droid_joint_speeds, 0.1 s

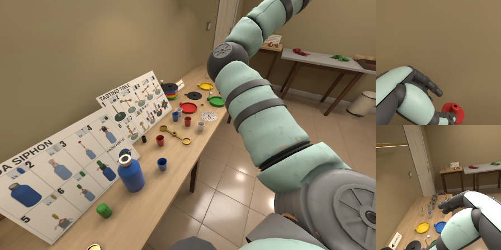R joints 104 30 69 83 -3 -114 54, 500 -577 619, 80 24 -56, 29 -96 1, 81, tips 13 -10 103, 18 89 104, 3 90 105. L joints 17 57 1 80 72 -40 72, 586 502 208, 62 -56 -55, -67 -75 0, 20, tips 13 -17 104, 13 -62 105, 5 -36 63. Torso joints 308. Base. Head -32 39. Camera 99 -44 644, 62 -41 -66, -52 -85 3

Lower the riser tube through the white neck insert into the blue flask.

[0.01, 0.00, 0.00, 0.01, 0.00, -0.01, 0.00, 0.00, 0.000, 0.000, 0.000, 0.000, 0.000, 0.000, 0.000, 0.000, 0.000, 0.14, -0.15, -0.10, -0.11, -0.18, 0.05, 0.02, 0.75, 0.000, 0.000, 0.000, 0.000, 0.000, 0.000, 0.000, 0.000, 0.000, 0.000, 0.000, 0.000, 0.00, 0.00, 0.00]
